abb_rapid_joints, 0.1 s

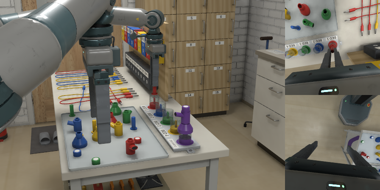R joints 106 66 -82 125 -71 105 -118, 445 -348 251, 0 0 -100, 0 100 0, 128. L joints 99 37 -103 66 -81 86 -152, 746 344 121, 0 0 -100, 0 100 0, 13. Torso joints 638. Base. Camera 379 -1045 540, 21 93 -31, 97 -23 -1
T_ROB_R: MoveAbsJ [106.3,66.2,-81.6,125.3,-70.7,104.8,-117.8], vmax, fine, tool0;
T_ROB_R: g_MoveTo 128.0;
T_ROB_L: MoveAbsJ [98.6,37.0,-102.8,65.7,-80.6,85.7,-152.4], vmax, fine, tool0;
T_ROB_L: g_MoveTo 13.5;
Set_torso [638.1];
Set_base [0.0,0.0,0.0];

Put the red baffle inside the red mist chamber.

T_ROB_L: MoveAbsJ [97.5,37.1,-102.9,65.6,-81.1,84.6,-152.4], vmax, fine, tool0;
T_ROB_L: g_MoveTo 0.4;
Set_base [0.1,-0.1,0.0];
